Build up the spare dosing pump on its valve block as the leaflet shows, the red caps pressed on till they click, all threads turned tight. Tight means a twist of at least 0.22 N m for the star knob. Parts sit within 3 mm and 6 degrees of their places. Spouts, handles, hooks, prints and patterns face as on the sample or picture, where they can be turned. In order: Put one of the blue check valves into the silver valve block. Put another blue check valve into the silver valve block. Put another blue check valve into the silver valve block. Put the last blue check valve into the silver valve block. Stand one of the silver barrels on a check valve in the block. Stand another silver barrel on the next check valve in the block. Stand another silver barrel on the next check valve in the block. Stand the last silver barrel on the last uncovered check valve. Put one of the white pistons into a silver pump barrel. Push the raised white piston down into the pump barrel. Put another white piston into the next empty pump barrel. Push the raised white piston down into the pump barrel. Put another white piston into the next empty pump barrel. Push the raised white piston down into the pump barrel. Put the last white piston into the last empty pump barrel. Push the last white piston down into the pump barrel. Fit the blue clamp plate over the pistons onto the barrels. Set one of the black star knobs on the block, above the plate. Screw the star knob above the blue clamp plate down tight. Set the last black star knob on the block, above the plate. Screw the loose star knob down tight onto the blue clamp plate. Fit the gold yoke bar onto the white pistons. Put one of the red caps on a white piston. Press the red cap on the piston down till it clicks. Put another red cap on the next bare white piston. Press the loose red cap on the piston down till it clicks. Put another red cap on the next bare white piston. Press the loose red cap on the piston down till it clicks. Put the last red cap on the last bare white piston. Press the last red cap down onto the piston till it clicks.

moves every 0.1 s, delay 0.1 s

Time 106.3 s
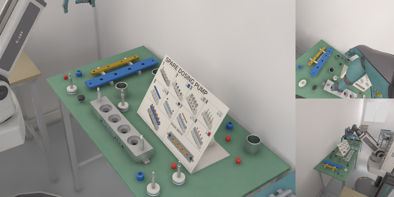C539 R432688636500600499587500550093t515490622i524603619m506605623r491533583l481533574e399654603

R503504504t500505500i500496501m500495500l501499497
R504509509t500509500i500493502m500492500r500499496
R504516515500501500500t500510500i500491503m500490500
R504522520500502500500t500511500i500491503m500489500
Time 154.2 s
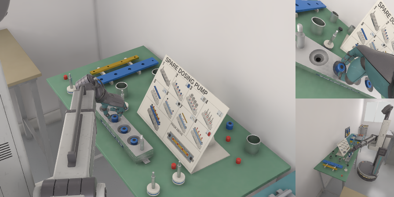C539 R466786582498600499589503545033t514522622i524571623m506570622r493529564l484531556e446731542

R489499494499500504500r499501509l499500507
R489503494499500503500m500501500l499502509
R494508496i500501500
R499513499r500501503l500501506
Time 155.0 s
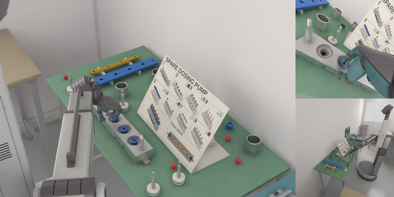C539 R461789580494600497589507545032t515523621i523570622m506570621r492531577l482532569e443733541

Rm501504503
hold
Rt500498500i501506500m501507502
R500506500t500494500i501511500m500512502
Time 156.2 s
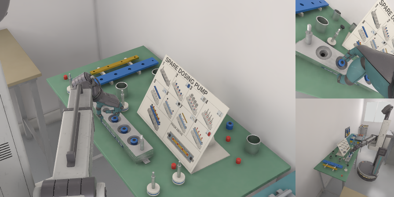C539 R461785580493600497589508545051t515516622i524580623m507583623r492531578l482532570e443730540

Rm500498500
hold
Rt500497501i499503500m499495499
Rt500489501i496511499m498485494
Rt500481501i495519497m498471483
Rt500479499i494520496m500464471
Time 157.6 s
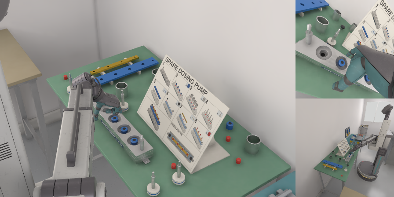C539 R462785579493600496587508548060t515493622i516601619m506536587r492531578l482532570e445729539

R517500495499486499500t499511500
R520499494499483499500t500511500i500494501
R522499493500482499500t500511500i500493501
R523500492500481499500t500509500i500492501
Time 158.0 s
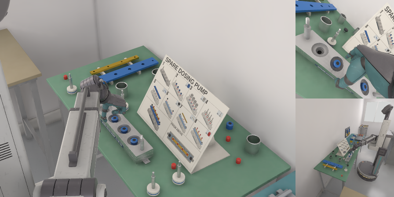C539 R469785577495600494574508566042t515507622i515591622m506536587r492531578l482532570e455729533

R523500492500481499500t500506500i500493501
R523499492499481499500t500504500i500492501
R523499491499481499500i501485500m500499499r500500499l501500499
R523499491500481499500t500493500i499496500m500500501r499500500l501500500
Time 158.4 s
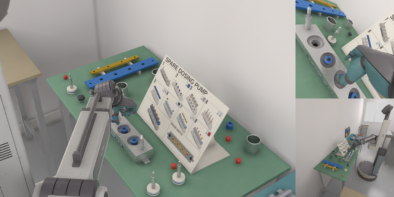C539 R479785574499600492552508585030t515514622i515582623m506536587r492531578l482532570e467729527

R523499490500481499500t500496500i499500500m500500501
R523499490500481499500t500501500l500500501
R522500490500481499500i500502500
R522500489500481498500t501508499i501494500m500500499r500500499
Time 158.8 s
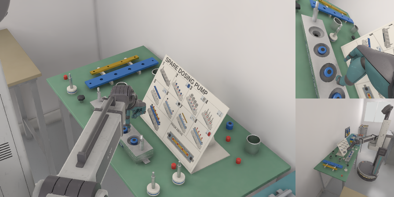C539 R487785570502600492530507595031t515511622i515579623m506536587r491531578l482532570e476729522

R523499488500480498500t502522495i503477497m500499496r501499496l501500497
R523499487500480498500t500501500i500501500m500500499r501500500l501500500
R523500487500481498500m500500501
R522500487500481498500t499489502
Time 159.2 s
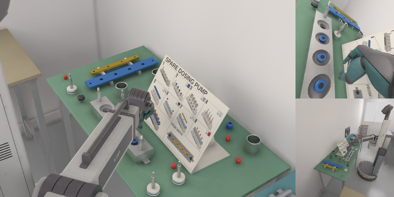C539 R498785565508599494497507600014t516524621i516570623m506536585r492531577l482532569e491729516

R522499486500481498500
R523499484500481498500
R524499483500481498500
R523499482501481498500
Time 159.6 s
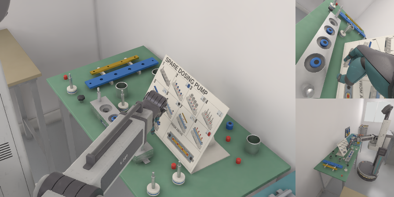C539 R506784559511599496473507596026t515516622i515579623m506536587r492531578l482532570e500729513

R523499481501481498500
R524500479501481498500
R524500477501480498500
R524499475502481497500
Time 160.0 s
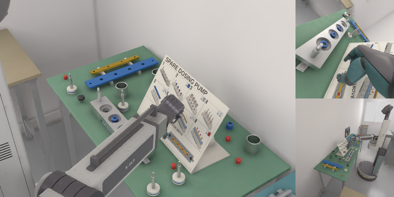C539 R517784550515599503444506582027t515516622i515579623m506536587r492531578l482532570e516729507

R523498474502483497500
R515499483501489498500
R506500494
hold
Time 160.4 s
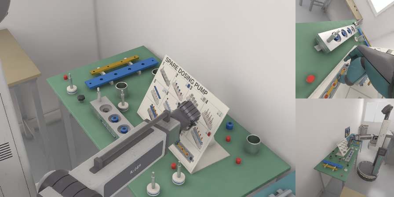C539 R524783542517598509428506569027t515516622i515579623m506536587r492531578l482532570e522729502

hold
R512499483502492499500
R524498466504485498500
R530497455505485497500
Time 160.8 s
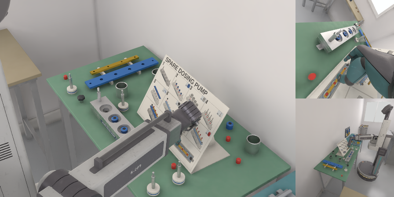C539 R527783537517598512423505563027t515516622i515579623m506536587r492531578l482532570e527729496

R531497453506488496500
R533496453507493495500
R537496456508499495500
R543495465509504495500
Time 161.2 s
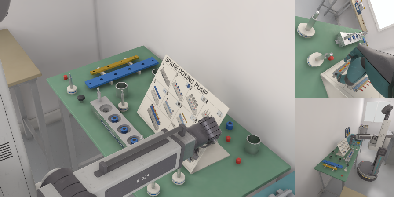C539 R539782521519595524415504552027t515516622i515579623m506536587r492531578l482532570e535728482

R548494475509508495500
R552495489508511494500
R554496502508512494500
R553496515508510494500
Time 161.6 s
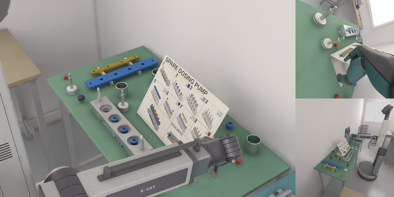C539 R562779510531589535422502563027t515516622i515579623m506536587r492531578l482532570e550729467

R550498524507508494500
R545500532506506494500
R539501539506503494500
R532503545506500495500
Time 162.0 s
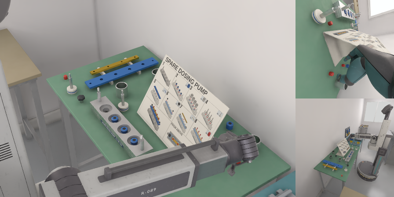C539 R582778522541582540429502571027t515516622i515579623m506536587r492531578l482532570e563731475

R525505549506497495500
R516508552506494496500
R508510554505491496500
R500512554505488497500
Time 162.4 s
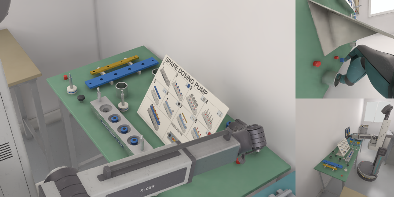C539 R591780540543577547426501567027t515516622i515579623m506536587r492531578l482532570e571735488

R494513553505486497500
R490513548504486498500
R488513541503487499500
R491513532503489499500
